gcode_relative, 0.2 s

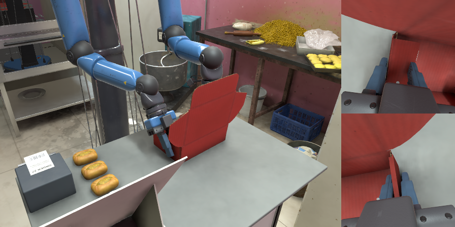R 568 -94 63, 61 2 -79, 3 -100 0, 16. L 540 98 93, 17 -6 -98, 4 -100 7, 40. Base. Camera 1125 -506 604, -70 51 -50, 59 81 0

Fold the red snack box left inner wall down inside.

T1 G91 G1 X0.8 Y0.1 Z2.0 A0.0 B0.0 C0.0 S15.7
T2 G91 G1 X0.0 Y0.0 Z0.0 A0.0 B0.0 C0.0 S40.3
